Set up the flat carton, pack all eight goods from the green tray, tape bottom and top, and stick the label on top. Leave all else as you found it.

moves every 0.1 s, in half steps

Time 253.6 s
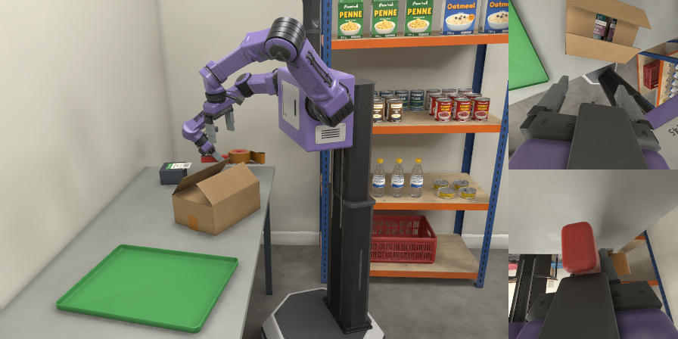C520 R453669752562578508476509597026e488580761 L468598618504598517559484579090e519517550

R460390428453448523500 L556362545469500505500e562432574
R459394427451448523500 L557362547467502506500e546450566
R462394428451448523500 L561360547467504506500e525470552
R462396428452448525500 L562358544463506506500e505484547
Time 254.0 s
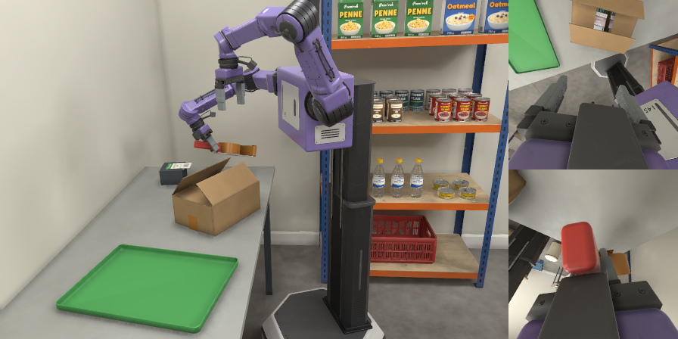C520 R446650740547588502445528578026e495575766 L477575626500600498560502580094e528507561

R462394423454446524500 L561356533459508508500e499488553
R462394420454446524500 L558358519453514509500e505484565
R464392415454446524500 L551372498448524509500e530476570
R468390410454446524500 L543394475443534508500e554472564
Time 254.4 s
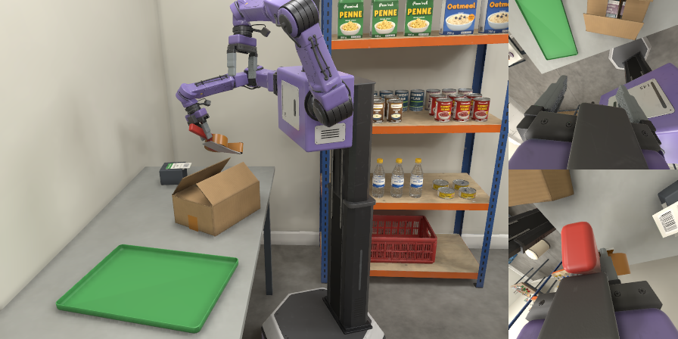C520 R439633726534593489419535547026e497572767 L487551630493596472564526572094e530504571

R474388400454446524500 L532434445442542506500e555478532
R480388390456444523500 L517476421446542504500e536490492
R485388377458444522500 L498540411462528504500e493510447
R488390366460444523500 L482594415484510504500e454528425
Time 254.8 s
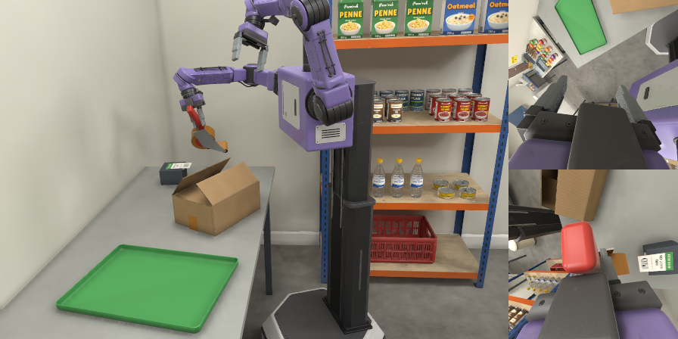C520 R435614709526593473405529508026e493570765 L491544620480582447576547544094e536502572

R495396358464448521500 L473634433506490503500e424546416
R503402356467450520500 L470650452522476504500e414558419
R510410352470452516500 L471656470531468504500e418566426
R512416351472454515500 L471658479536464504500
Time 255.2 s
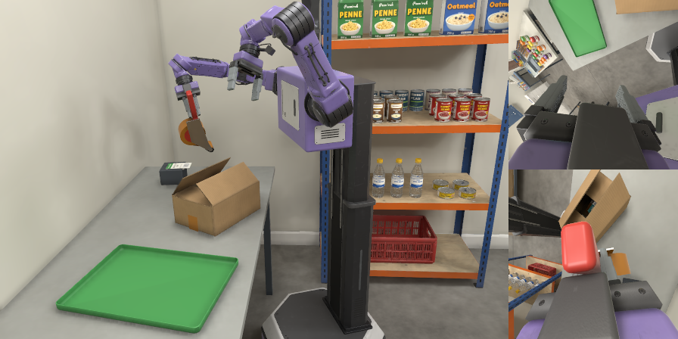C520 R434597684525589462405515473026e483566758 L486568610483586452570545555094e523511558

R508424344472456515500e421486424 L470658482539462504500
R503430340473458512500e419490412 L469658480541462505500
R498440334471458509500 L467658481541460505500
R493448332471458504500 L466658482543462504500e457608423
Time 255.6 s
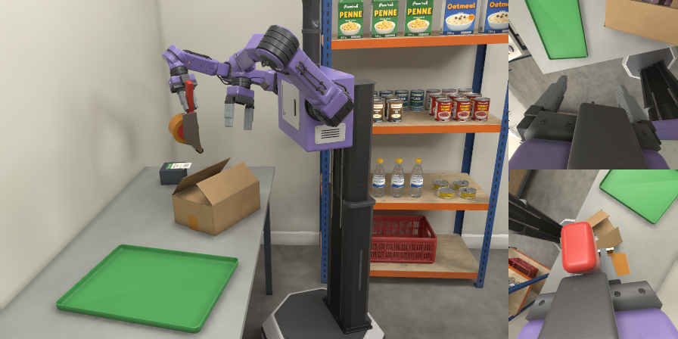C520 R435585658529584454415501447026e470564744 L480596607490595469554531578094e512525546

R486458333470458502500 L467658484541460505500e467614425
R483466335471460502500 L467656484541462505500e479620425
R479470337470462500500 L467650486539462504500e490616433
R481476349474466498500 L467638486537466505500e501606443
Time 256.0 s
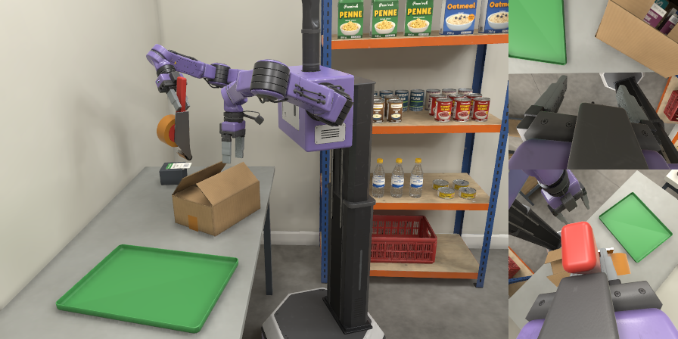C520 R432579633540577450429491430026e458563720 L475619605492599488536514592094e507544534

R487484389481476499500 L478600489527474504500e507580458
R492492438489488501500 L487556493
R498496479 L495520498505494502500
R498496501498500501500
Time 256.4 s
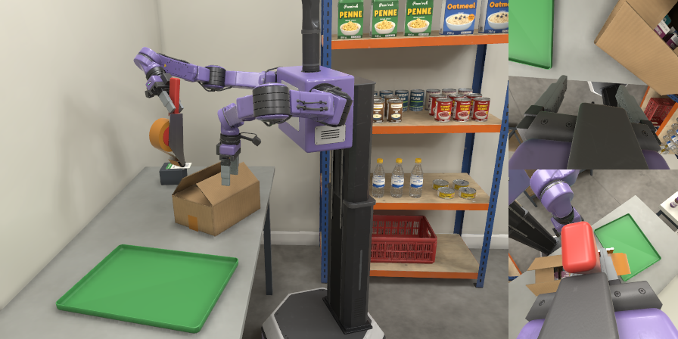C520 R430576614547571448440483422026e455563705 L471636603492600502522500597094e507555529

hold
hold
R499500498498500501500
hold
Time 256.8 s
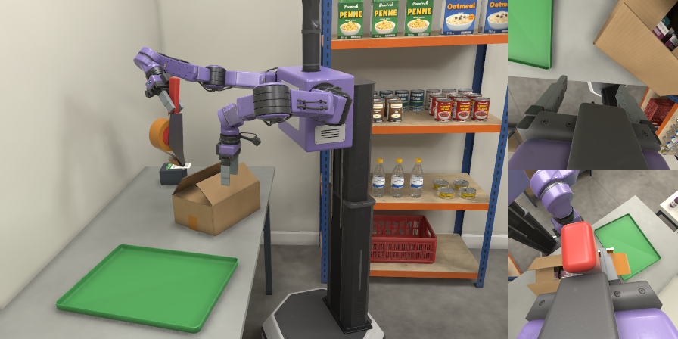C520 R430576614548571448440483422026e455563704 L471636603492600501522500598094e507555529

hold
hold
hold
L501498502
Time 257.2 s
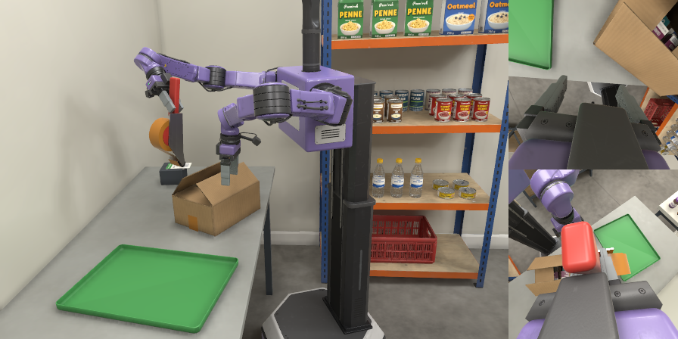C520 R430576615547571448440482422026e455563704 L471636603492600501522501598094e507555529

R501496502
hold
R502496504
hold
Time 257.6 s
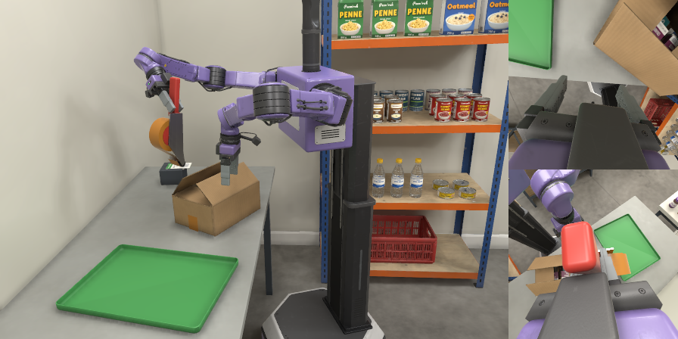C520 R430576615547571448440483422026e455563705 L471636603492600501522500598094e507555529

hold
hold
B496500500
B485500500
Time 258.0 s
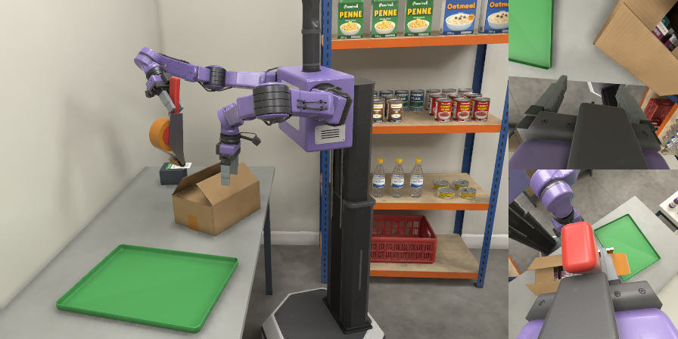C520 R430576615548571448440483422026e456563705 L471636603492600501522500598094e507555529

B474500500
L511496503501500502500 B471500500
B480500500
hold
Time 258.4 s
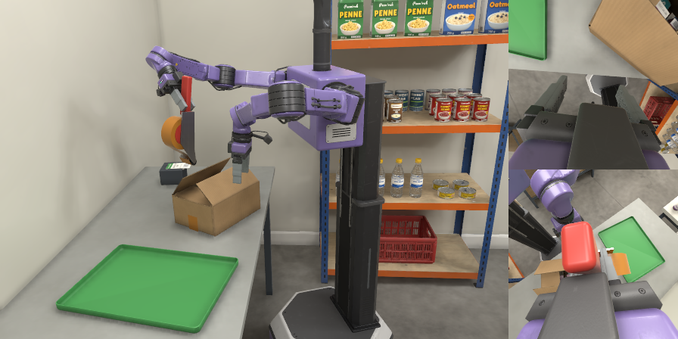C520 R441575618547571448440482422026e465563707 L483635606491600502522500598094e517555531

L489504497
hold
hold
hold
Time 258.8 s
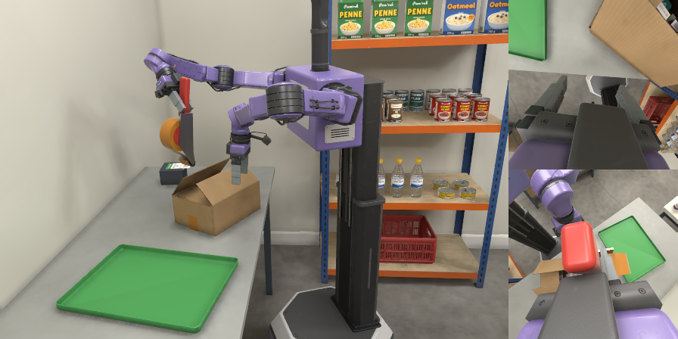C520 R438577617548570448440483422026e465563707 L480636605492600502522500598094e517555531

hold
hold
hold
hold
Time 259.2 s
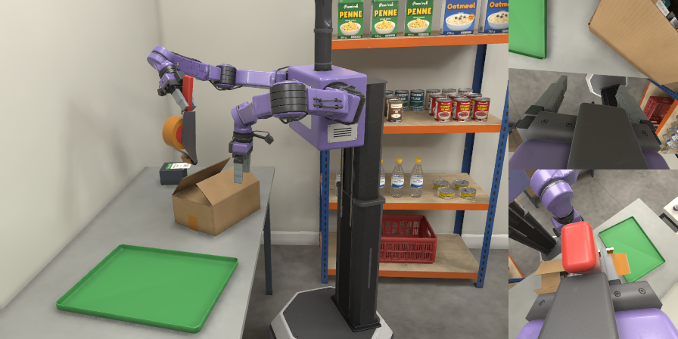C520 R440576617547571448440482422026e465563707 L481636606491600502522500598094e517555531

hold
hold
hold
R498516496488500502500 L475494547498480505500
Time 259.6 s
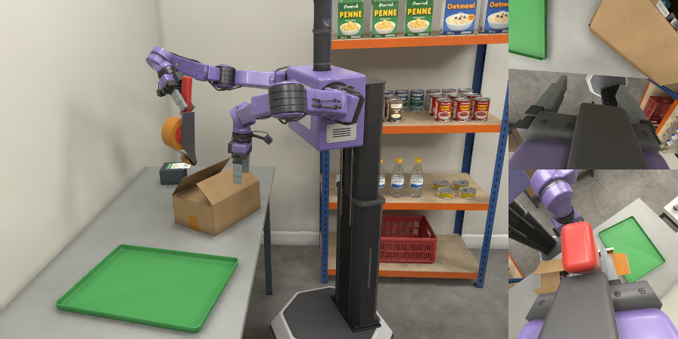C520 R440576617547571448440483422026e465563707 L481636606491600502522500598094e517555531

R489536492479500502500 L444492595498458510500e423474598
R481556490471498502500 L421488637498442513500e401468643
R475558495475498500500 L417488650499436514500e412472659
R474556493482500500500 L419486651499436514500e431476668
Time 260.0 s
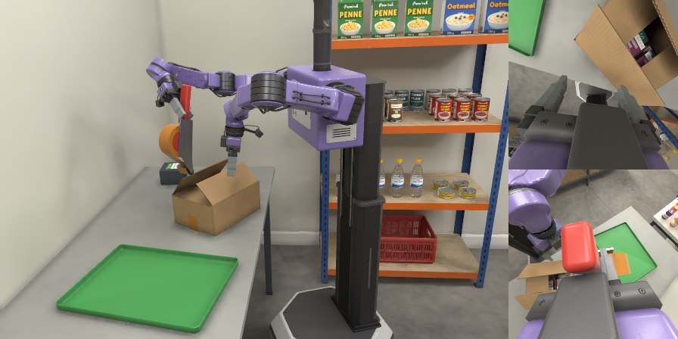C520 R437584616547564439441472425026e465571710 L470634624486599497494502600094e504550551

R473554487 L423488645499436516500e447484673
R475554479502500499500 L431506630499442516500e463502665
R476558476512498496500 L437530612500450513500e474524647
R480560475520496494500 L457566577501466511500e480548603
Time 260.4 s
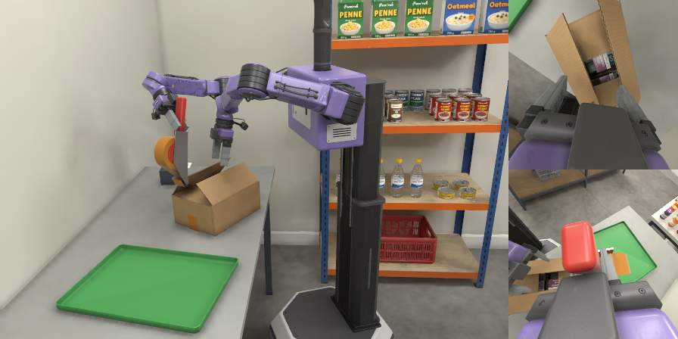C520 R433594613548562439441472425026e465575705 L458635647480597490460502592094e496550580

R481564474523498492500 L476590540e485554562
R489580479518498495500 L494596510e488554529
R498602488512500496500 L501588497e491550516
R504612498505500497500 L504574498e492546511
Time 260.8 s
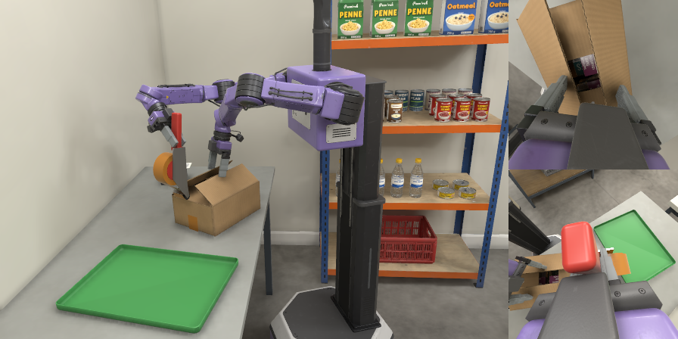C520 R430607609552567447441483421026e465577693 L455649652478597489453500588094e494558588

R505608509504500495500 L503564501e494540510
R509582518 L501552502
R516556526502500499500 L500542500
R524526533 L501530497
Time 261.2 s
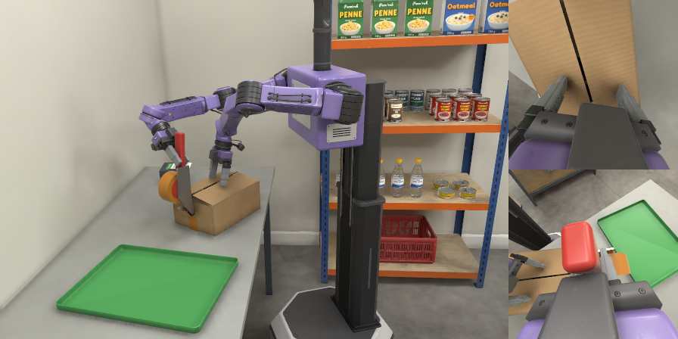C520 R432623611553567448440486421026e466584695 L455658652478597489453499588094e493564590

R527508538
R523498535 L501514497
R521498532 L501512497
R515500524
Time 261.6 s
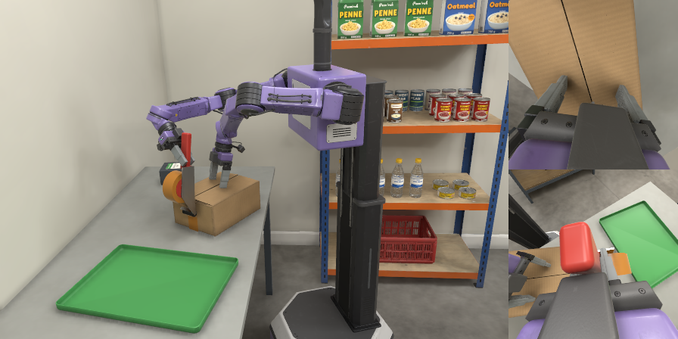C520 R435624616551567445441481422027e466587706 L455659652478597490453499588093e493564590

hold
hold
hold
hold
R501482506 L501508497
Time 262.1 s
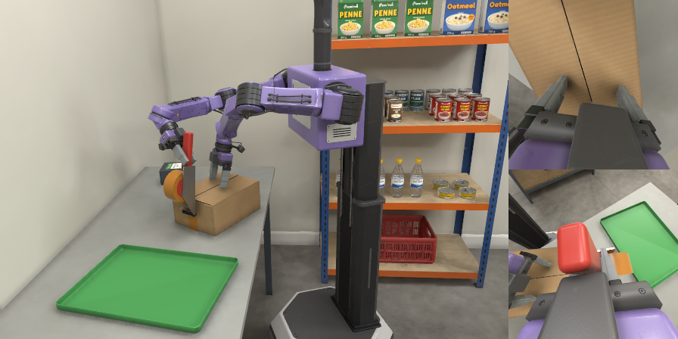C520 R436624617551567445441480422027e466587708 L455659652478597490453499588093e493564590

R499464503 L501506497
R498448501e493474479
R500448500
R501452502
